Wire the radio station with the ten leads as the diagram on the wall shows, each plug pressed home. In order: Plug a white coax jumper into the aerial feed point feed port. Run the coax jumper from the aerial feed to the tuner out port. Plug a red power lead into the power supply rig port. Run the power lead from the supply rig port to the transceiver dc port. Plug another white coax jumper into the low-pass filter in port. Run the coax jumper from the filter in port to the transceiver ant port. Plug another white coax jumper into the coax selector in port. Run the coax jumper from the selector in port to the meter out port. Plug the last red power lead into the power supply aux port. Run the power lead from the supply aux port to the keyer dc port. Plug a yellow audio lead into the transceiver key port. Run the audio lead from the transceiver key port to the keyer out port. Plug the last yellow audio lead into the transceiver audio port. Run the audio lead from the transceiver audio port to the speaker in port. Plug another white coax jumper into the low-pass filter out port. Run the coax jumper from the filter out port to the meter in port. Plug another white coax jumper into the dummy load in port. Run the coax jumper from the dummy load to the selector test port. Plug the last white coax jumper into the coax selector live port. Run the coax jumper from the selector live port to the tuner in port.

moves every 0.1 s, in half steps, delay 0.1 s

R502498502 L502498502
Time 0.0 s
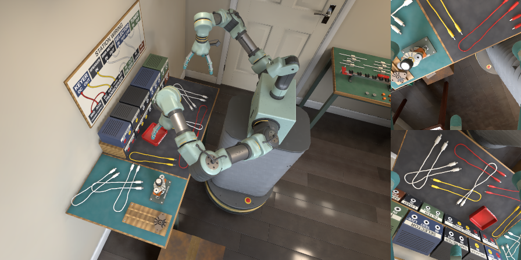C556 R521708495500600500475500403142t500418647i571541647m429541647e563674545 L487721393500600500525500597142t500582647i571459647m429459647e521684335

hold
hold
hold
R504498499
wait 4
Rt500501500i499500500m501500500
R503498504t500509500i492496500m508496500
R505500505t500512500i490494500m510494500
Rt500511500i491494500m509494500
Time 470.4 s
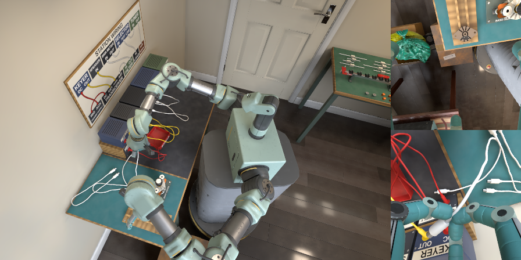C556 R445748391477597507415483451001t500487632i500502632m490505631e489679451 L472720305500600500496500600142t500582647i571459647m429459647e521683260

R516370541542412522500t500515489i482487481m517490485
R503364530543422524500t500513491i484488483m516491487
R481358512540440527500t500515489i482488481m517491485
R462352494537454531500t500512492i485490486m514493489
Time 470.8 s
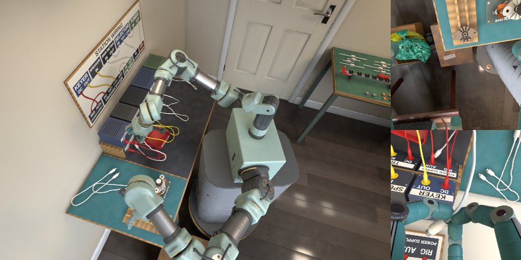C556 R446722397456588514457493410001t500488632i500502631m490505631e496669455 L472720305500600500496500600142t500582647i571459647m429459647e521684260

R441346480534468532500
R430342472531476536500e508468434
R430342470529482537500t500513491i484489484m515492488
R439346476527484536500t500514490i483488482m517491486
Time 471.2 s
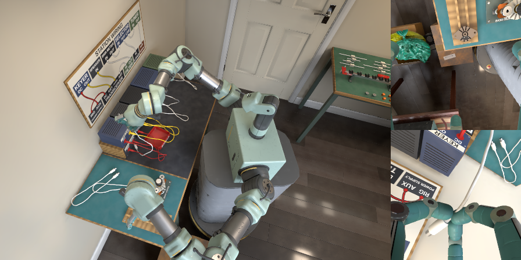C556 R436699394439576520472503404001t500487632i500502632m490505631e498661446 L472720305500600500496500600142t500582647i571459647m429459647e521683260

R459354489523488533500t500516488i481487479m519490483
R480362505520492532500i480487478
R505372524516496528500t500516488
R526380539511498526500t500517488i480487478m520490483
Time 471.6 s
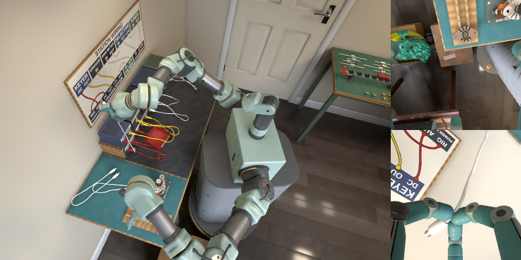C556 R428673393423559526477512403000t500488633i500502632m491504631e502656440 L471721305500600500496500600142t500582647i571459647m429459647e521683260

R547386555507498523500t500517487m520490482
R558420563506498517500
R563448578504500513500
R567470587503500510500t500516488i481487480m518490484
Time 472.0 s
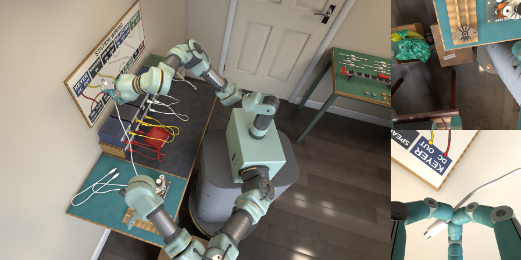C556 R435657401417549527477513404000t500488633i500502632m490504631e510650449 L472720305500600500496500600142t500582647i571459647m429459647e521683260

R575486594502502508500t500512491i485489485m515493488
R583492600503500505500
R587496600503500505500t500514490i483488483m516492487
R586498603t500516488i481487480m518490484e559512602
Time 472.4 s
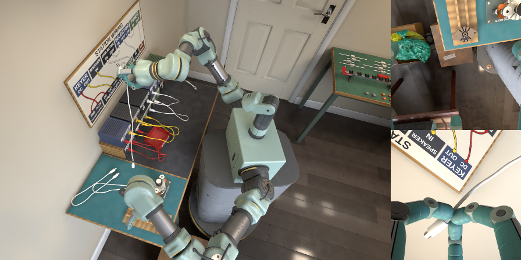C556 R447655417415544527476514404000t500488633i500502632m490505631e521648467 L471721305500600500496500600142t500582647i571459647m429459647e521683260

R585500601502502504500t500517487i479487478m520489482e559518598
R583500602502502504500
R583500602502502504500
R583498602502500504500
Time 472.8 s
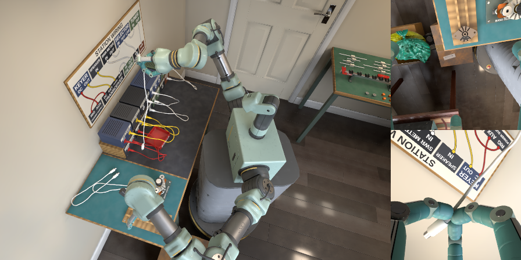C556 R463655436413541528475514404000t500488633i500502632m490504631e532651484 L472720305500600500496500600142t500582647i571459647m429459647e521684260

R585498601502500504500
R584498599503500505500
R584498599501502506500e559556580
R584498599e551566577
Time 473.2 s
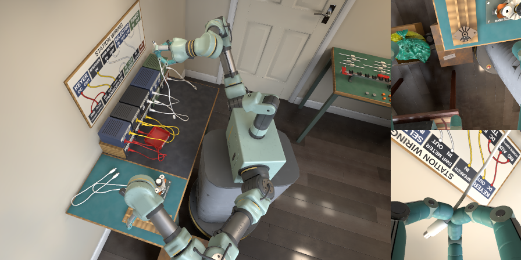C556 R476655451412538528475514404000t500488633i500502632m490504631e545659500 L472720305500600500496500600142t500582647i571459647m429459647e521684260

R584500599502500504500
R584498599503500505500
R584498599e552576561
R584498599503502505500e546578553
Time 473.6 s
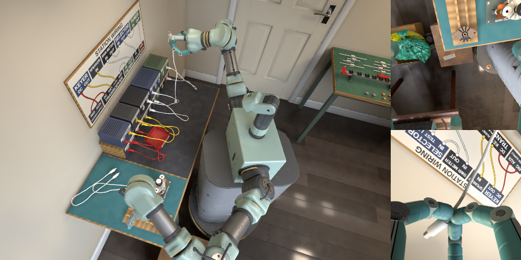C556 R490655468411535528475514404000t500488633i500502632m490504631e555671512 L471720305500600500496500600142t500582647i571459647m429459647e521684260

R583502597t500516488i481488480m519491484e544580548
R579510593502502504500t500517486i480487477m520490481e538582541
R574524586502500504500e529588537
R567542578m520490482e524596535
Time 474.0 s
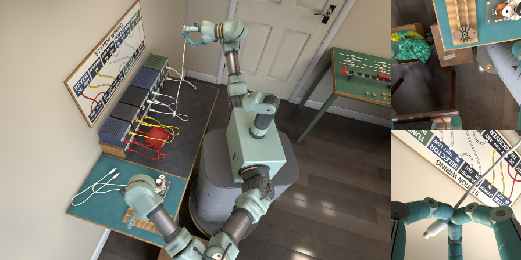C556 R505656487410532529474514404000t500488633i500502632m490504631e562686520 L472720305500600500496500600142t500582647i571459647m429459647e521684260

R555566567t500516488i481488480m519491484e524604531
R543586557499502498500t500517487i480487479m519490483e518612527
R522606545496502493500t500516488i481488480m519491484
R498618537495502485500t500513491i485490485m515493488
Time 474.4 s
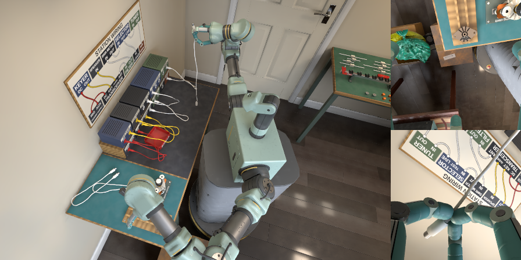C556 R512668497410532529474514404000t500488633i500502632m490504631e565705525 L472720305500600500496500600142t500582647i571459647m429459647e521684260

R469630528492500475500e534598510
R448638521490500467500e542582504
R436646514489500463500e541564498
R431650509487500460500t500515489i483488482m517491486
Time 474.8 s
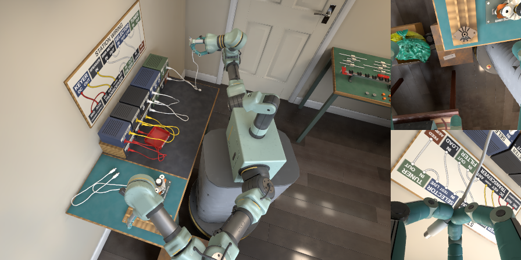C556 R507691502416546527476513404000t500488633i500502632m490504631e572721526 L472720305500600500496500600142t500582647i571459647m429459647e521684260

R438656506486500458500t500516488i481487480m519490484
R445664502485500456500t500518486i480487477m520489481
R455670500484500454500e512526496
R463674498484500454500e503522496
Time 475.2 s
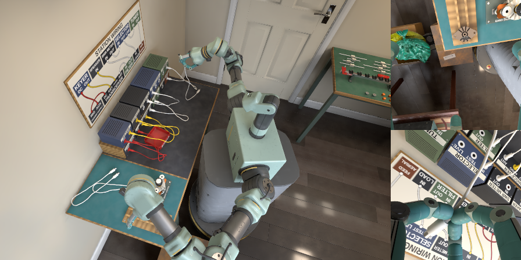C556 R495723503433571522479511403000t500488633i500502632m490504631e576727525 L472720305500600500496500600142t500582647i571459647m429459647e521684260

R467674496483500452500e493510499
R467676496485500452500e484498503
R468674498486500453500e470482503
R466672499485500456500e454474502
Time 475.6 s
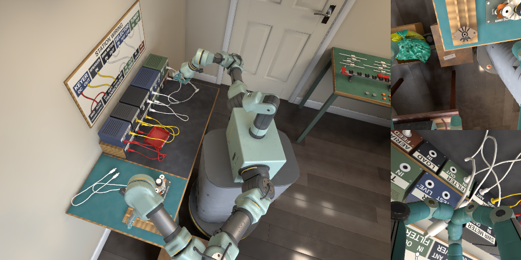C556 R490751503452587516482508402000t500488633i500502632m490504631e574727525 L472720305500600500496500600142t500582647i571459647m429459647e521684260

R463660502488500461500e442458504
R456648506489500468500e425446501
R450630511494500478500e416450497
R444608514496500488500e413460491
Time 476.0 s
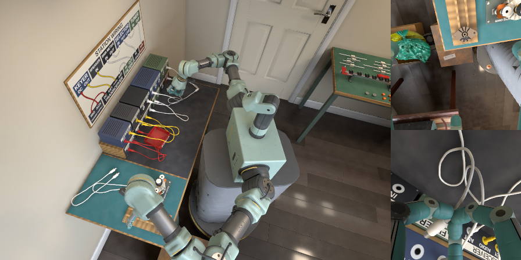C556 R484779503474596509483504402000t500488633i500502632m490504631e563720525 L472720305500600500496500600142t500582647i571459647m429459647e521684260

R444582514e421476490 Le496502502
R451558513
R462534510
R476516505
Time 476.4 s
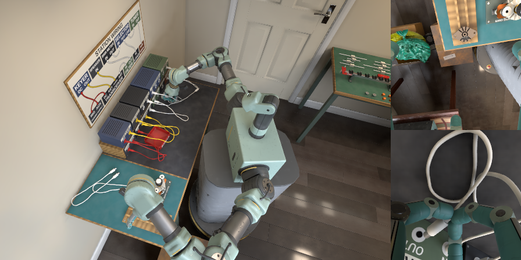C556 R474795506478597508483504402000t500488633i500502632m490504631e552717524 L471720305500600500496500600142t500582647i571459647m429459647e521684260

R486502503500500500500t500514489i483489482m517492486
Rt500513491i485489485m515493488
hold
hold
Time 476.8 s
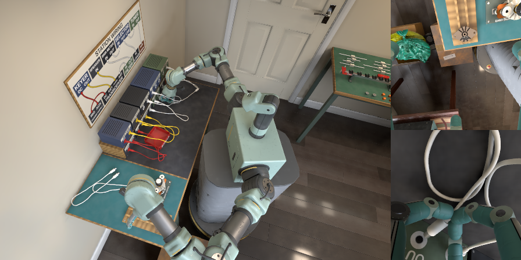C556 R472795507478597508483504401000t500488633i500502632m490504632e550716523 L472720305500600500496500600142t500582647i571459647m429459647e521684260

hold
hold
R503496496
R502496495
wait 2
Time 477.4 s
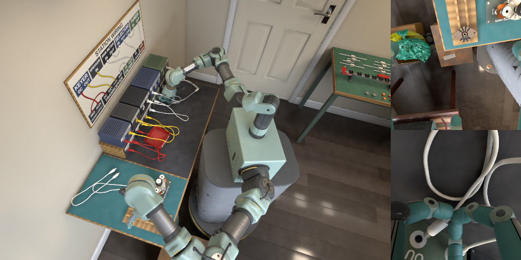C556 R472795506478597508483504402000t500488633i500502632m490504632e549716523 L472720305500600500496500600142t500582647i571459647m429459647e521684260

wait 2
R500496500
R499494503498500501500
R496492506
R495490509
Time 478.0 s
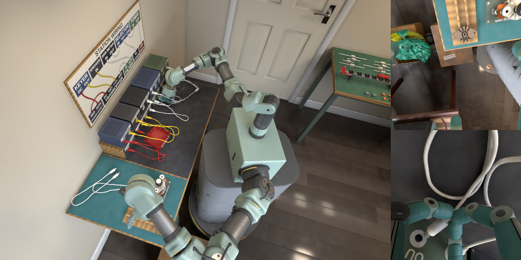C556 R472795507477597507483503401000t500488633i500502632m490504632e550716523 L472720305500600500496500600142t500582647i571459647m429459647e521684260

R495492509
R495492507
R494496505
R490498503
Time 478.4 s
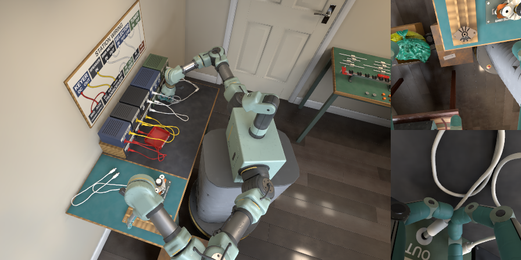C556 R471794508477597507483503401000t500488633i500502632m490504632e549716523 L472720305500600500496500600142t500582647i571459647m429459647e521684260

R491502500
R490502498
R490502498
R491502500
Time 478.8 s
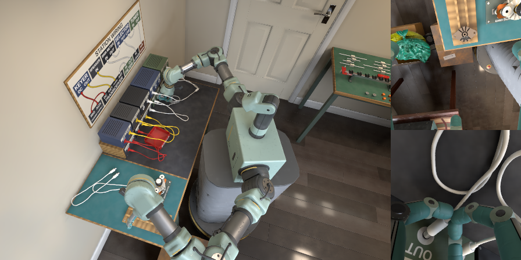C556 R468795508477597507483503401000t500488633i500502632m490504632e547716523 L472720305500600500496500600142t500582647i571459647m429459647e521684260

R494498501
R495494503
R496490502t500515489i483488482m517491486
R497486504t500516487i481487479m519490483
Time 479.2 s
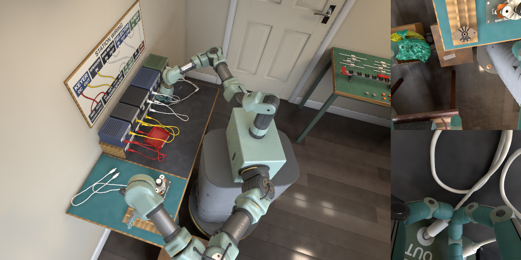C556 R468795508478597507483503401000t500488633i500502632m490504632e546716522 L472720305500600500496500600142t500582647i571459647m429459647e521684260

R498482505t500518486i480486477m521489481
R499480507501500502500
R499480507503500505500
R498482505504502512500
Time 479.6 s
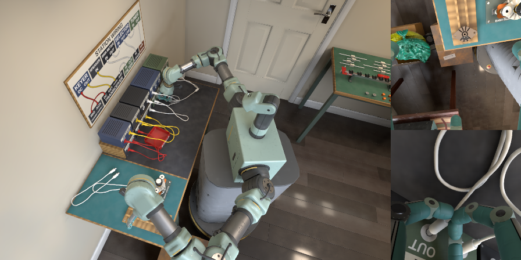C556 R469793509477597507483503401000t500488633i500502632m490505632e547716523 L472720305500600500496500600142t500582647i571459647m429459647e521684260

R498486505505504520500
R497490504508506530500
R496492502509508536500
R494492501509508536500
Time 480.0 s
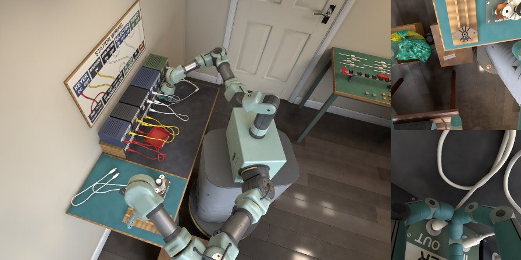C556 R468792510464593512480504402000t500489633i500502632m491505632e554717524 L472720305500600500496500600142t500582647i571459647m429459647e521684260

R492492502505506529500
R487494502503502521500t500514490i482488482m517490485
R486492503t500511491i485490485m515492488
R486492503t500509494i488491489m511494491
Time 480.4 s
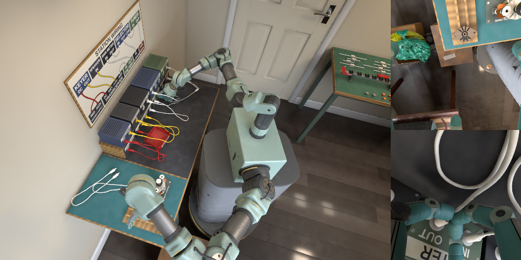C556 R468792510453587515477504403000t500489632i500502632m491505632e558719525 L472720305500600500496500600142t500582647i571459647m429459647e521684260

R500498500499500498500t500506496i492493493m508496495
Rt500504498i495495496m505498497
Rm505498498
hold
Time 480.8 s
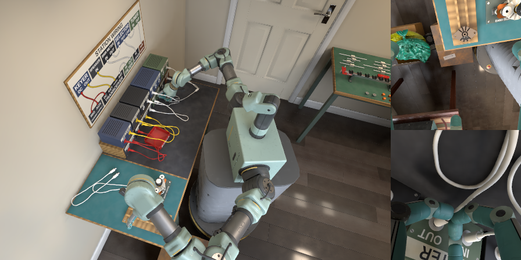C556 R468793510454588514477504403001t500488633i500502633m489505632e558719525 L471720305500600500496500600142t500582647i571459647m429459647e521684260

Rt500504497
hold
hold
R500494500503500501500t500505497m506497496
R500492500504500503500t500506496i494494494m507497495
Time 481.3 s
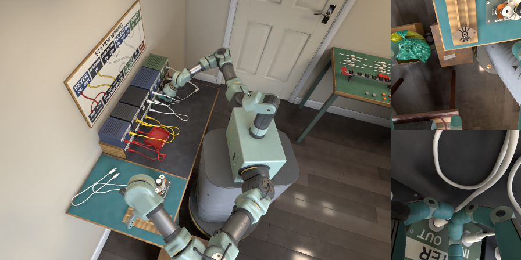C556 R468792510454588514477504403001t500488633i500502633m489505633e558719525 L472720305500600500496500600142t500582647i571459647m429459647e521684260

R498492501i493494493m508496495
R499490503502500504500t500507496i492493493
R496490502t500507495i492493492m509496494
R493490504502500504500t500508495i491492492m510495494
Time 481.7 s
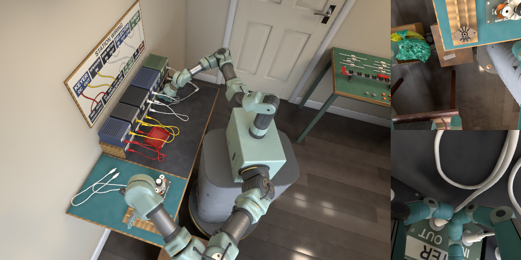C556 R468792510453587515477505403001t500488633i500502633m489505632e558719525 L472720305500600500496500600142t500582647i571459647m429459647e521684260

R490492503i490492491m510495493
R487494504t500509494i490492490m511494492
R484494503i489491489m512494492
R480494505t500510493i488491488m512493491
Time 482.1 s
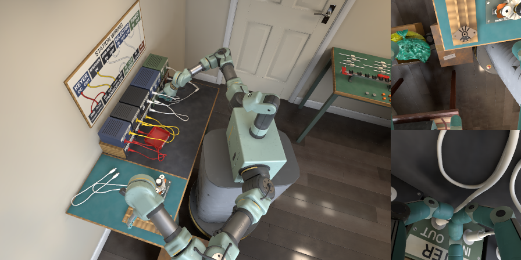C556 R468792510453587516477505403001t500488633i500503633m490505632e558719525 L472720305500600500496500600142t500582647i571459647m429459647e521684260

R478492506t500511493m513493491
R476492505i487490487m513493490
R478494504
R476492505t500512492i485489486m514492489
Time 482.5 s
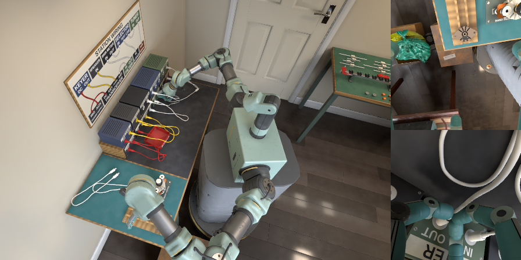C556 R467792511453587516477505403001t500488633i500503633m490506632e556719524 L472720305500600500496500600142t500582647i571459647m429459647e521684260

R472492507
R470492508t500513491i484488485m515491488
R498500501500500500500
Rt500514490i482488484m515490487
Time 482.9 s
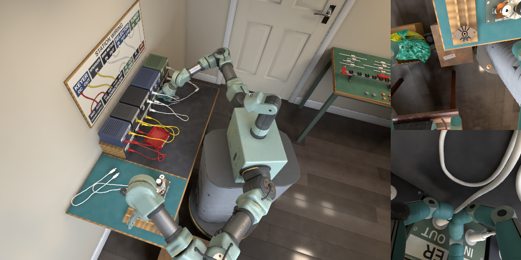C556 R466792511453587516476505403001t500488633i501503632m491505632e556718524 L472720305500600500496500600142t500582647i571459647m429459647e520684260

Rt500515489i482488482m516490486
hold
Rt500515489i481487481m517490485
Rt500514490i483488483m516491486
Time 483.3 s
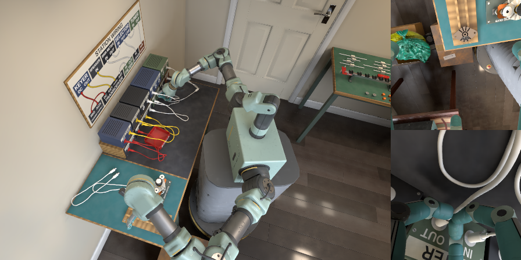C556 R467792511454587516476505403000t500488633i501502632m491505632e556719525 L472720305500600500495500600142t500582647i571459647m429459647e521684260

Rt500512492i485490487m513492490
R496496500t500510493i489492489m511494491
R502496499t500502497i500498496m503498497
R504496498t500494499i513506500m495503500
Rt500492500i516507500m492505501
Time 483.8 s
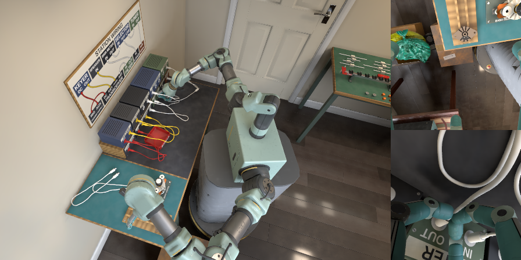C556 R466792511454587516476505403004t500486632i503504631m490506631e557719525 L471720305500600500495500600142t500582647i571459647m429459647e521684260

R507494496t500492501i517508501
R512486497t500496500i510505501
R519472493498500496500t500499500i504502501
R529460490496500491500i500500501
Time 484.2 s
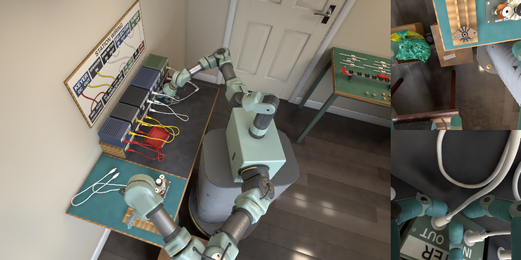C556 R468791510454587516477505403025t500479632i518511632m483510632e559719525 L472720305500600500495500600142t500582647i571459647m429459647e521684260

R542446486491502482500i499499500
R556438483489504474500
R565438492484518472500
R568452502477540476500
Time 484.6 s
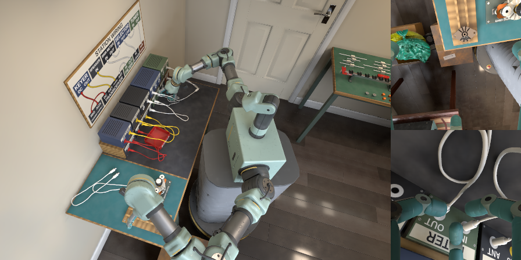C556 R477782508466593511474502404024t500480632i518510632m483510633e563719525 L472720305500600500496500600142t500582647i571459647m429459647e521684260

R567466518472564485500
R566480530472582489500
R567486536473590491500
R565488537474594493500e544516498
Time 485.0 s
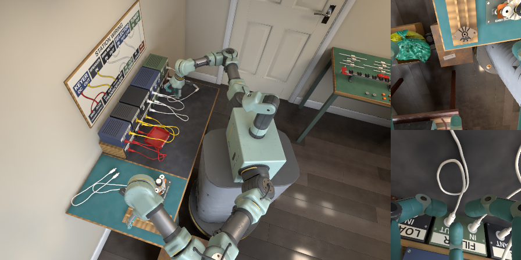C556 R487778511476597508441492419024t500480632i518510632m483510633e570720526 L472720305500600500496500600142t500582647i571459647m429459647e521684260

R565488537476596492500
R565488537479596493500
R565488537482596491500
R565488537484596490500
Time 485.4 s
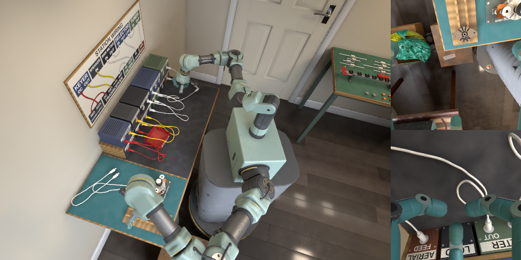C556 R498776518484599505407487465024t500480632i518510632m483510633e578722525 L472720305500600500496500600142t500582647i571459647m429459647e521684260

R565488537484598490500e531504496
R563488538486598489500
R563488538488598488500
R563490538492596488500
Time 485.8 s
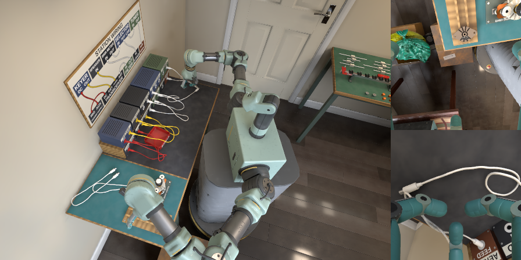C556 R509775525492600502403492523024t500480632i518510632m483510633e584722524 L472720305500600500496500600142t500582647i571459647m429459647e521684260

R556490533495586489500e525488497
R545492524496568491500e519490497
R529492514497544495500e508496498
hold
